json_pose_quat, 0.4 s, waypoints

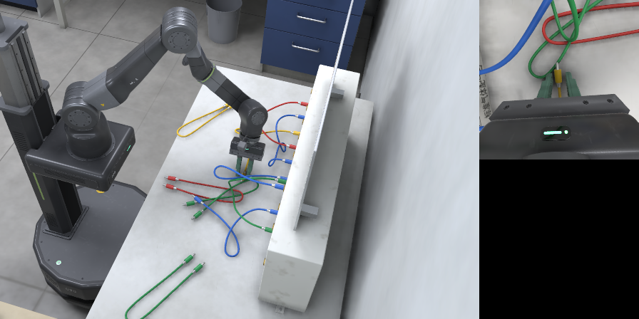R 599 49 817, 1 -38 -93, -100 -2 0, 26. Base. Camera 805 -1040 2190, -13 64 -76, 96 27 6
{"arm": {"position": [0.599, 0.049, 0.817], "rotation": [0.133, 0.701, -0.687, 0.138], "gripper": 0.026}, "base": [0.000, 0.000, 0.000]}

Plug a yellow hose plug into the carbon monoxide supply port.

{"arm": {"gripper": 0.000}}
